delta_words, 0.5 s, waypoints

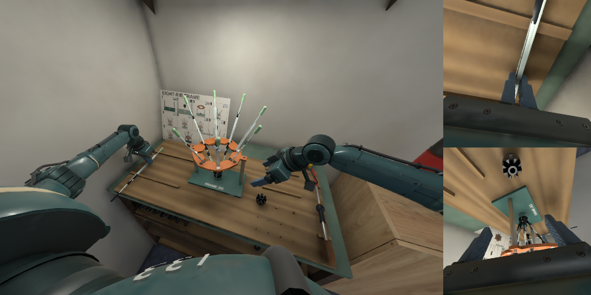R 139 407 342, -47 82 33, -56 1 -83, 96. L -376 550 542, 5 99 15, -95 -1 32, 8. Base. Head 19 40. Camera 1341, 0 64 77, 100 0 0

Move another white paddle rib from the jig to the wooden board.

R right 0 L up 1 open 14 B500500500 E500500
